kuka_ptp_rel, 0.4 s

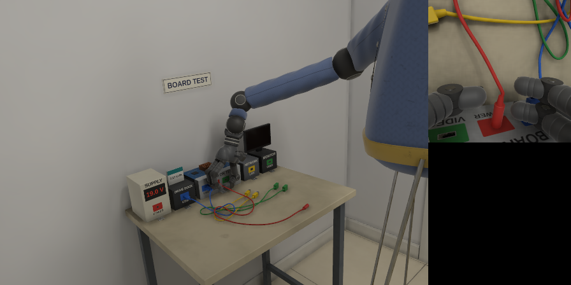R joints 52 47 -72 83 -59 -3 37, 788 -271 37, 8 41 -91, 19 89 42, 28, tips 0 -26 159, 15 25 160, -15 24 160. Torso joints 915. Base. Camera 53 648 585, 60 -74 -29, -79 -60 -10

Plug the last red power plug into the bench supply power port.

GRIP(23.4)
SET_thumb({thumb_x 0.0, thumb_y 3.3, thumb_z -0.5})
SET_index({index_x 0.0, index_y -5.7, index_z -0.1})
SET_middle({middle_x 0.0, middle_y -4.0, middle_z 0.1})
SET_base({forward -0.3, left 0.1, turn_left -0.02})
